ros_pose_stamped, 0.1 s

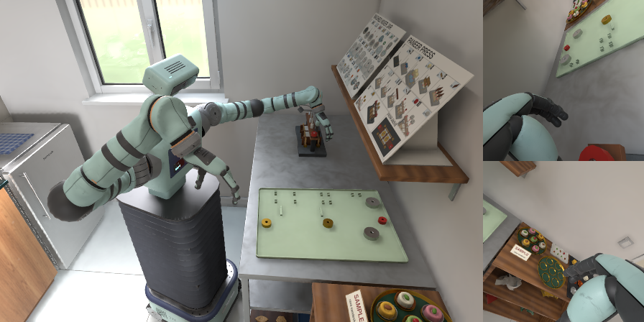R 455 -323 438, 0 0 -100, 100 0 0, 81, tips 13 -10 103, 18 89 104, 3 90 105. L 510 556 123, 0 0 -100, -87 49 0, 67, tips 7 2 103, 20 -77 105, 5 -77 105. Base. Camera 749 -752 874, -39 73 -57, 90 44 -4
right_pose: {position: {x: 0.4553, y: -0.3232, z: 0.4376}, orientation: {x: -0.707, y: -0.707, z: 0.003, w: 0.000}}
right_gripper: {position: 0.0806}
right_thumb: {thumb_x: 0.0126, thumb_y: -0.0104, thumb_z: 0.1033}
right_index: {index_x: 0.0178, index_y: 0.0890, index_z: 0.1043}
right_middle: {middle_x: 0.0034, middle_y: 0.0896, middle_z: 0.1053}
left_pose: {position: {x: 0.5095, y: 0.5556, z: 0.1225}, orientation: {x: 0.505, y: -0.863, z: 0.002, w: 0.001}}
left_gripper: {position: 0.0665}
left_thumb: {thumb_x: 0.0068, thumb_y: 0.0024, thumb_z: 0.1035}
left_index: {index_x: 0.0199, index_y: -0.0767, index_z: 0.1053}
left_middle: {middle_x: 0.0055, middle_y: -0.0768, middle_z: 0.1049}
base: {forward: 0.0000, left: 0.0000, turn_left: 0.000}

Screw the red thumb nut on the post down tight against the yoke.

right_pose: {position: {x: 0.4560, y: -0.3247, z: 0.4370}, orientation: {x: -0.707, y: -0.707, z: 0.002, w: 0.001}}
left_pose: {position: {x: 0.5124, y: 0.5411, z: 0.1227}, orientation: {x: 0.507, y: -0.862, z: 0.002, w: 0.000}}
left_gripper: {position: 0.0588}
left_thumb: {thumb_x: 0.0133, thumb_y: -0.0057, thumb_z: 0.1045}
left_index: {index_x: 0.0199, index_y: -0.0771, index_z: 0.1053}
left_middle: {middle_x: 0.0055, middle_y: -0.0772, middle_z: 0.1049}
base: {forward: 0.0002, left: -0.0001, turn_left: 0.000}
